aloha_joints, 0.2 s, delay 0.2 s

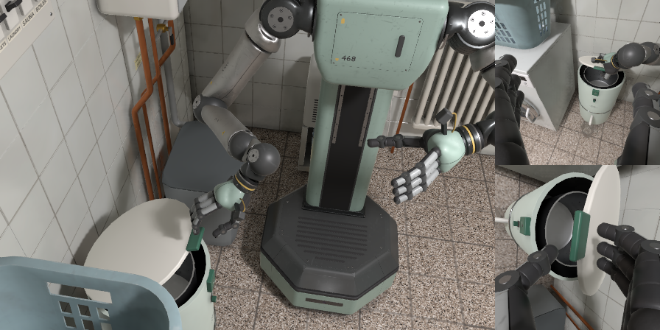R joints 9 35 -21 122 -14 -108 106, 514 -352 812, 37 -54 -76, 20 -75 63, 45, tips 0 -32 145, 23 31 146, 0 31 146, -23 31 146. L joints 42 42 -18 125 -63 3 163, 513 31 1102, 31 -91 -28, -95 -30 -10, 126, tips 0 76 145, 23 -74 147, 0 -74 147, -23 -74 147. Torso joints 658. Camera 1249 -126 1811, -69 -12 -71, -17 99 0
[0.741, 0.737, -0.322, 2.190, -1.105, 0.045, 2.845, 1.00, 0.000, 0.076, 0.145, 0.023, -0.074, 0.147, 0.000, -0.074, 0.147, -0.023, -0.074, 0.147, 0.150, 0.608, -0.358, 2.122, -0.239, -1.880, 1.849, 0.36, 0.000, -0.032, 0.145, 0.023, 0.031, 0.146, 0.000, 0.031, 0.146, -0.023, 0.031, 0.146, 0.658]

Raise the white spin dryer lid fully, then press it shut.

[0.741, 0.737, -0.322, 2.190, -1.105, 0.045, 2.845, 1.00, 0.000, 0.076, 0.145, 0.023, -0.074, 0.147, 0.000, -0.074, 0.147, -0.023, -0.074, 0.147, 0.144, 0.616, -0.353, 2.108, -0.237, -1.858, 1.849, 0.31, 0.000, -0.029, 0.145, 0.023, 0.027, 0.146, 0.000, 0.027, 0.146, -0.023, 0.027, 0.146, 0.658]
